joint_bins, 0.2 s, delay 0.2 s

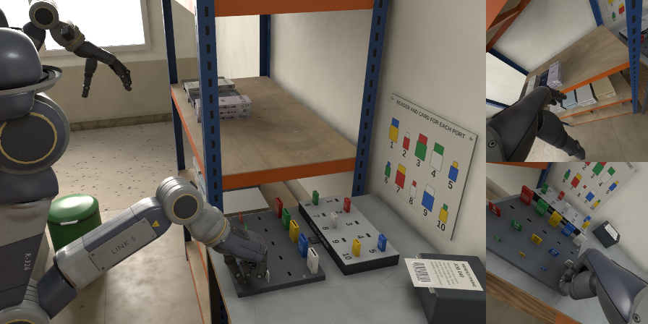R joints -5 -10 8 120 -7 -74 13, 395 -244 15, 0 0 -100, 96 -28 0, 0, tips 15 39 125, 17 52 126, 6 44 74, -10 41 66, -22 39 59. L joints -87 -60 135 129 76 -107 15, 326 355 259, 0 0 -100, -100 0 0, 96, tips 15 12 123, 21 -106 124, 4 -106 125, -13 -107 122, -28 -104 102. Torso joints 635. Base. Camera 66 -790 583, 46 77 -44, 85 -52 -2

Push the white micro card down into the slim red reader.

128 134 128 132 128 119 127 0 129 134 126 129 122 126 128 128 127 128 128 126 129 128 126 128 128 128 128 128 128 128 255 128 128 128 128 128 128 128 128 128 128 128 128 128 128 128 128 128 128 128
